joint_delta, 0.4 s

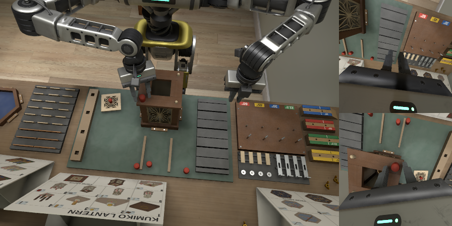R joints 105 27 -96 112 -91 78 62, 416 -32 1058, 24 11 -96, 41 -91 0, 38. L joints 120 61 -111 108 -75 91 -136, 412 287 1083, 0 0 -100, 1 100 0, 16. Torso joints 456. Base. Camera 822 78 1746, -45 -1 -89, -8 100 3

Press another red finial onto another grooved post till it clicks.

R487570543475504453302503 L500499500499500500500500 B500500500
